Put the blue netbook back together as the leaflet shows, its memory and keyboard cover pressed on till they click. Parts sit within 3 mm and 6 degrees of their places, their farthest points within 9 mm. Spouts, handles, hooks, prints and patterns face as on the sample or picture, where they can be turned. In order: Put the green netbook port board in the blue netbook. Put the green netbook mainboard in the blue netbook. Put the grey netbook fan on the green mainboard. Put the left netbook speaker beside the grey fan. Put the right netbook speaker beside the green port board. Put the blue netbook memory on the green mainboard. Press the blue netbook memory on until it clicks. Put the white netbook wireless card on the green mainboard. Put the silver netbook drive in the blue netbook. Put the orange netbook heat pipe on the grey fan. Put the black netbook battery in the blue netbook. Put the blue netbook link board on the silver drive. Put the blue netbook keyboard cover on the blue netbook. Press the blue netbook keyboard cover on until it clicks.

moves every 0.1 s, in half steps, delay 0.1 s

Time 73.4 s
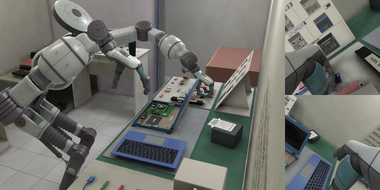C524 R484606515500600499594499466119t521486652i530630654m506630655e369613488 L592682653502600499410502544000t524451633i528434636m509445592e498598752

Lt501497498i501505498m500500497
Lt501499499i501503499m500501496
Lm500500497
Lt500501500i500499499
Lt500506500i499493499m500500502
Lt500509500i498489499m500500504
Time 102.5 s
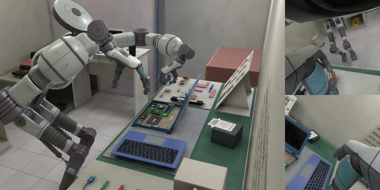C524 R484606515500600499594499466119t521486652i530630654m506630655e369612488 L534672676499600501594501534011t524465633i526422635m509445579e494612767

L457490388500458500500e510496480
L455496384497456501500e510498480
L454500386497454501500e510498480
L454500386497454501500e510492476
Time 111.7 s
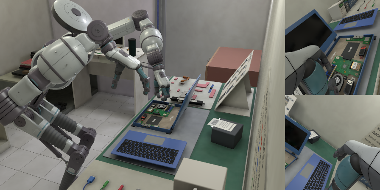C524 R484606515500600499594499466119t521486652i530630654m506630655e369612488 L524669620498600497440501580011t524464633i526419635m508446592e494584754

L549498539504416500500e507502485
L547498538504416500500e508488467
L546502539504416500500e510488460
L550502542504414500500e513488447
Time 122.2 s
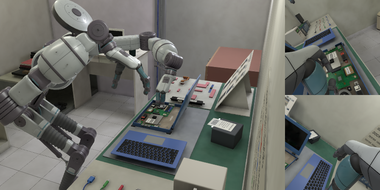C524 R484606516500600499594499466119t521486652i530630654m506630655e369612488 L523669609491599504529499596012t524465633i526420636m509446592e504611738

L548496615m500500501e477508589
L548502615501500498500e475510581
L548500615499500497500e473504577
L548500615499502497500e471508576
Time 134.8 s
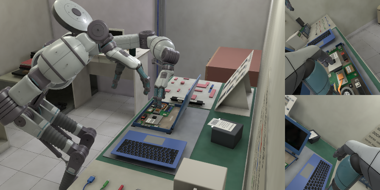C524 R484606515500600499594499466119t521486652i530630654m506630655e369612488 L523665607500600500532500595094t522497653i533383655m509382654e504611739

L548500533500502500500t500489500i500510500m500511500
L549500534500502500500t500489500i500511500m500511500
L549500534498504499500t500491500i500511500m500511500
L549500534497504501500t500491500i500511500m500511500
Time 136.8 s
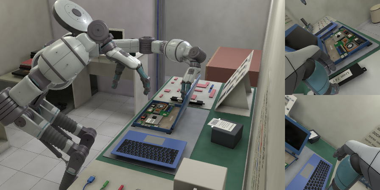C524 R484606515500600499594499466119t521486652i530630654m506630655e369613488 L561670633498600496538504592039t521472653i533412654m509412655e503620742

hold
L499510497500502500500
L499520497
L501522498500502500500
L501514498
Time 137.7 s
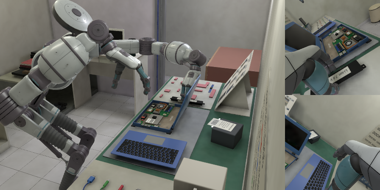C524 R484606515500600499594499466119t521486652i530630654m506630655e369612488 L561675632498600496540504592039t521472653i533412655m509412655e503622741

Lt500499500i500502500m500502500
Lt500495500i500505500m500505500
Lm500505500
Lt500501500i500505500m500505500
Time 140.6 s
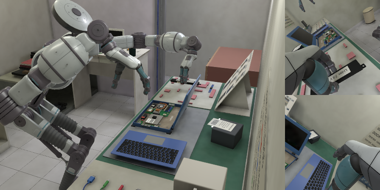C524 R484606516500600499594499466119t521486652i530630654m506630655e369612488 L566668692499600494539506592029t521468653i534419654m509418655e487621778

L501534514e498512503
L501522503
hold
hold
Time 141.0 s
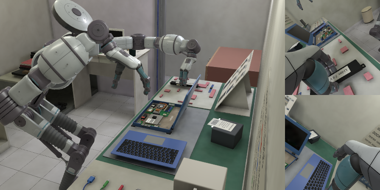C524 R484606515500600499594500466119t521486652i530630654m506630655e369612488 L566675696498600495539506592029t522468653i534418654m509418654e487623779

hold
hold
L499504497502500501500
L499508497501502503500
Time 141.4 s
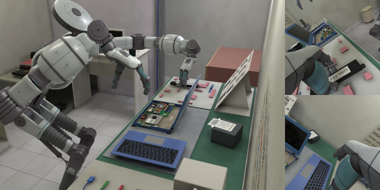C524 R484606516500600499594499466119t521486652i530630654m506630655e369612488 L566675696498600495539505592029t522468653i534418654m509418654e487623778

L500508500501502503500
L500506500
L500504500
L500504500
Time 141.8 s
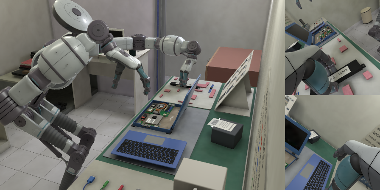C524 R484606516500600499594499466119t521486652i530630654m506630655e369612488 L566676696497600495539506592029t522468653i534418654m509418654e487624777

L500504500
L498506499
hold
L500498500
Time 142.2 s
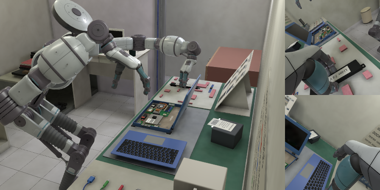C524 R484606515500600499594499466119t521486652i530630654m506630655e369612488 L566677695497600495539505592029t522467653i534418655m509418654e487624777

hold
hold
L500500500
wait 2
Lt502486497i499507498m500506498
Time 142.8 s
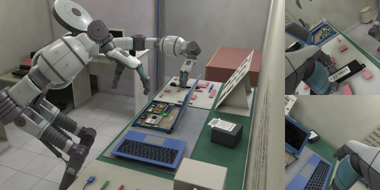C524 R484606515500600499594499466119t521486652i530630654m506630655e369612488 L566677695497600495539505592030t522468653i534418655m509418654e487624777

Lt501494499i500503499m500503499
Lt500501500i500499500m499500500
Lm500499500
Lt500501500
Li500499500m500499500
Lt500502500i500498500m500498500
Lt500503500i500497500m500497500
hold
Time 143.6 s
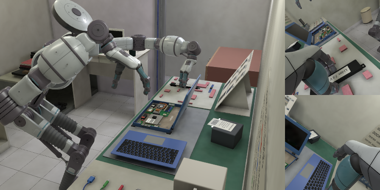C524 R484606515500600499594499466119t521486652i530630654m506630655e369612488 L566677695497600495539505592035t522471653i534415655m509415655e487624777

Lt500501500i500498500m500498500
Lt500499500
Lt500499500
hold
L500492500500494500500
L500480500500484500500
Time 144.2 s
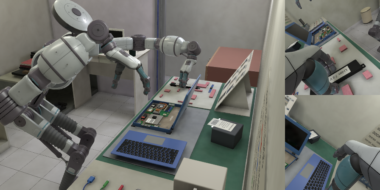C524 R484606515500600499594499466119t521486652i530630654m506630655e369612488 L566677695497600495538505592038t522471653i534413655m509413655e487624778

L500476500502462501500
L500482500503436502500e458482559
L499488502503420502500e450476568
L499488502503416499500e450470563
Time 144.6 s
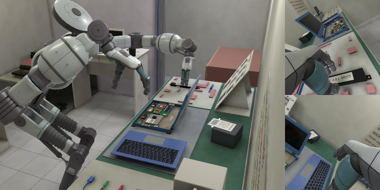C524 R484606516500600499594499466119t521486652i530630654m506630655e369612488 L566673696497600497496502600038t522471653i534413655m509413655e480620788

L498492499503420499500e454470554
L499492497501426498500e466468538
L499494497501432498500t500501500i500499500m500499500e470468531
L501492498501434498500
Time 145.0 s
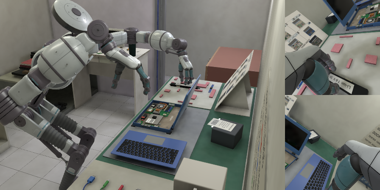C524 R484606515500600499594499466119t521486652i530630654m506630655e369612488 L566671695498600499444500583038t522471653i534413655m509413655e472613797

L500496500501434498500
L501494498501434498500
L501494498503432499500
L503494499503430499500
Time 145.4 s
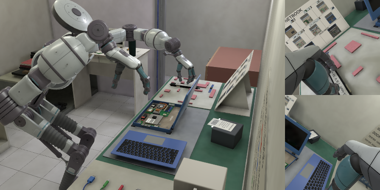C524 R484606516500600499594499466119t521486652i530630654m506630655e369612488 L566670695499600499411499545039t521472653i534412655m509412655e471609798

L504496498504424498500
L505498496504416498500
L507498497505412499500e548482443
L508500498505410499500
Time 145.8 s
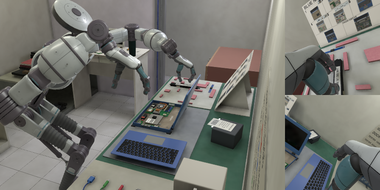C524 R484606516500600499594499466119t521486652i530630654m506630655e369612488 L567669695499600500401499486039t521472653i534412655m509412655e478606790

L508502495507410497500e560490419
L508506495507412497500e559492414
L507506497507414497500e554500414
L504508498504416498500e548500417
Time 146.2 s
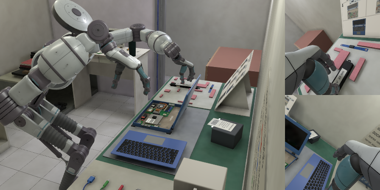C524 R484606515500600499594499466119t521486652i530630654m506630655e369612488 L569669695501600502430502428039t521472653i534412655m509412655e490605773

L501516498504432498500e537484427
L501514498505456499500e524472444
L500510500504478500500e513480466
L500504500502492501500
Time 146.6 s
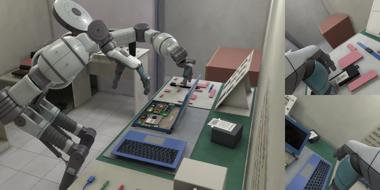C524 R484606515500600499594500466119t521486652i530630654m506630655e369611488 L569672695502600504460505408039t521472653i534412655m509412655e495602762

hold
hold
L500512500e499498502
L499522502497500501500e500496500
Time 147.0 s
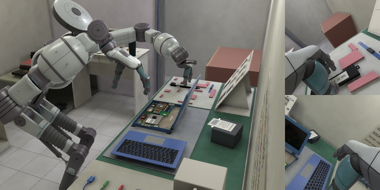C524 R484606516500600499594499466119t521486652i530630654m506630655e369612488 L570673695502600504461505408039t521472653i534412655m509412655e495602761

L499522502e501494498
Re500498500 L499514502500500500500e500488496
L500512500e500492496
L501504498
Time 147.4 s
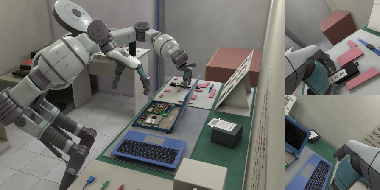C524 R484606515500600499594499466119t521486652i530630654m506630655e369612488 L570676695502600504461504408040t521472653i534412655m509412655e495600761

hold
hold
Lt500498500i500502500m500502500
Lt500495500i500505500m500506500
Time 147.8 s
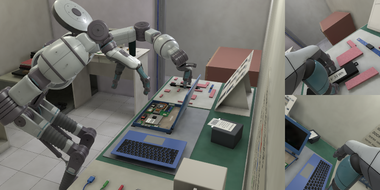C524 R484606515500600499594499466119t521486652i530630654m506630655e369612488 L569677695501600504461504408039t521472653i534412655m509412655e495600761

Li500505500
Lt499500500i500505500m500506500
Lt500501500i500505500m500506500
Lt500499500i500501500m500501500
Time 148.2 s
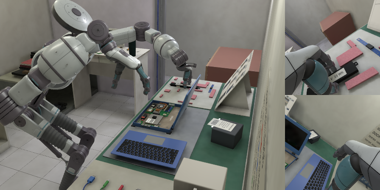C524 R484606515500600499594499466119t521486652i530630654m506630655e369612488 L569677695501600504461504408032t521471653i534418655m509419655e495600761

Lt501491498i499502499m500502498
Lt501484497i499504499m500504498
Lt502481496i499507498m500507497
Lt501483496
Lt501483496i499509498m499509497
hold
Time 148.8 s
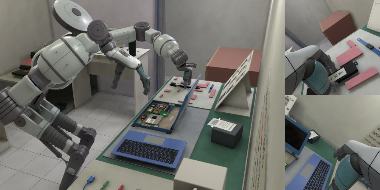C524 R484606515500600499594499466119t521486652i530630654m506630655e369612488 L569677695501600504461504408029t522468653i534418655m509419655e495600761

hold
L500486500
L500470500500502500500
L496456488498510499500
L490450471498520499500
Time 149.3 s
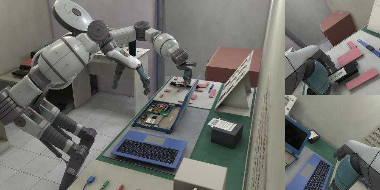C524 R484606516500600499594500466119t521486652i530630654m506630655e369612488 L569673695501600504460504409029t521468653i533419655m509419655e495598762

L478456440499538497500e495472501
L466468409499558495500e494468499
L461480390498574492500e495478501
L460490387499582490500e495490504
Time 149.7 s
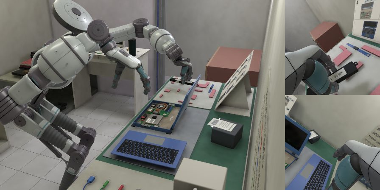C524 R484607516500600499594500466119t521486652i530630654m506630655e369612488 L564665679505600502431505427029t521468653i533419655m509419655e494592762

L461492390499584490500e495496509
L458498391501586491500e496498507
L459498389502586489500e499500502
L459500386503584488500e503504495
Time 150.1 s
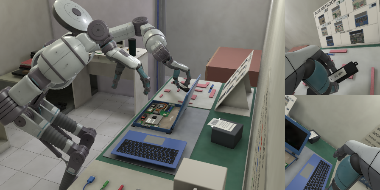C524 R484606516500600499594500466119t521486652i530630654m506630655e369612488 L556664655512599498402511482029t521468653i533419655m509419655e493591762

L459498382503578488500e510506480
L457502381502566489500e516508465
L458500379500542493500e524502440
L458500379499520497500e530496411
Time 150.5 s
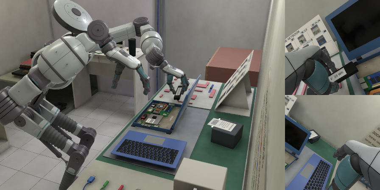C524 R484606516500600499594500466119t521486652i530630654m506630655e369612488 L547664630518598494408519534029t521468653i533419655m509419655e497591753

L459500378e532498393
L459502378e528504386
L461504379e522500382
L462508384e516506384
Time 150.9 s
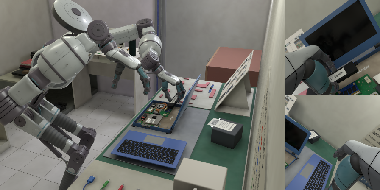C524 R484606515500600499594500466119t521486652i530630654m506630655e369612488 L538664603518598493410519539029t521468653i533419655m509419655e503591728

L467512399e511510404
L475516422e505512421
L489522456
L500524484
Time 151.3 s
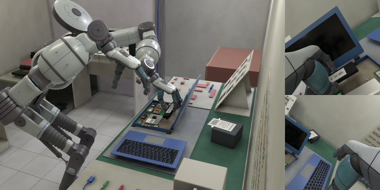C524 R484606515500600499594500466119t521486652i530630654m506630655e369612488 L531668583518598493410519539029t521468653i533419655m509419655e504594711

L504514500
L501504503
hold
hold
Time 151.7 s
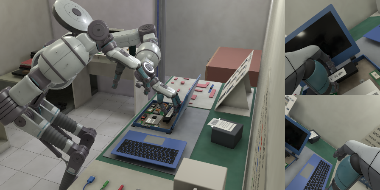C524 R484606516500600499594499466119t521486652i530630654m506630655e369612488 L532671582518598492410520539029t521468653i533419655m509419655e505595710

L500500500
L500504500
L501508498501500498500
L501510498
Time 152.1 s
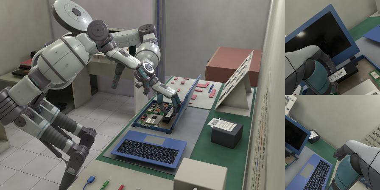C524 R484606515500600499594499466119t521486652i530630654m506630655e369612488 L532671582518598492410520539029t521468653i533419655m509419655e505596710

L498510499503500499500
L498512499
L498510499
L500508500
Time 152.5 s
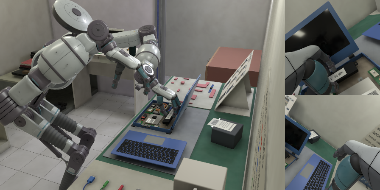C524 R484606515500600499594499466119t521486652i530630654m506630655e369612488 L532674582519598494410520539029t521468653i533419655m509419655e505597709

L500504500501500498500e499496497
L500504500e499492495
L498502499
L498504499
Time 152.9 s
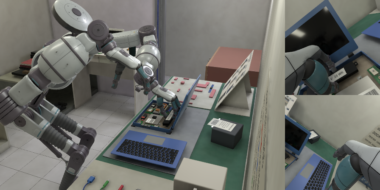C524 R484606515500600499594499466119t521486652i530630654m506630655e369612488 L532675582519598494410520539029t521468653i533419655m509419655e505597708

L500504500
L500506500
L500500500
hold
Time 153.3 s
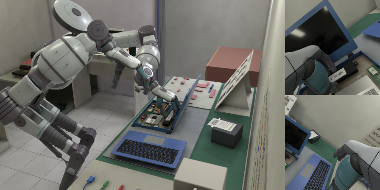C524 R484606516500600499594499466119t521486652i530630654m506630655e369612488 L532675582519598494410520539029t521468653i533419655m509419655e505597708

hold
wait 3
Lt500492499i500504499m500504499
Lt501500500i500501500m500501500
Lt500501500i500499500m500499500
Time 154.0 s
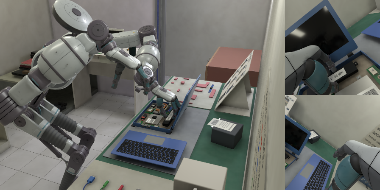C524 R484606515500600499594499466119t521486652i530630654m506630655e369612488 L532675582519598494410520539030t521468653i534418655m509418655e505597708

hold
Lt500501500i500499500m500499500
Li500499500
hold
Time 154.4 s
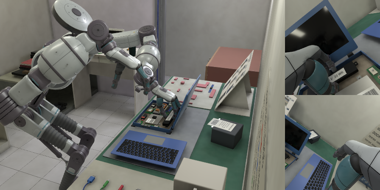C524 R484606515500600499594499466119t521486652i530630654m506630655e369612488 L532675582519598494410520539033t521469653i534416655m509416655e505597708

Lm500500499
L500492500t500502500
L500474500501500503500
L496462502500500507500t500500499i500499500m500499500
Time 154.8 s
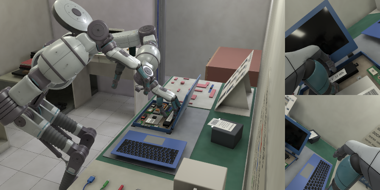C524 R484606515500600499594500466119t521486652i530630654m506630655e369612488 L532673582519598494410519539034t521471653i534416655m509417654e505596709

L490462505503500511500t500498500e496472507
L481466508505500515500
L472472511506500517500
L466484514506500517500
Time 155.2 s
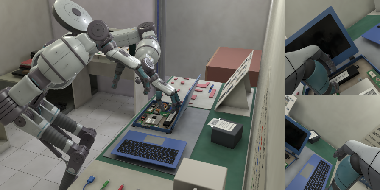C524 R484606515500600499594499466119t521486652i530630654m506630655e369612488 L527666584508600497408509539033t521469653i534415655m509416654e504591710

L465490516506500517500
L471496513504500512500
L487498506501500505500e498492503
L497500501
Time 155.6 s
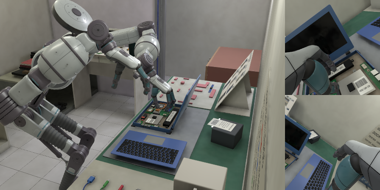C524 R484606516500600499594499466119t521486652i530630654m506630655e369612488 L521664587500600500408500539033t521469653i534415655m509416654e504590712

hold
hold
Lt500501500i500498500
Lt500510502i498487502m499510493
Lt499526502i496471502m498523473
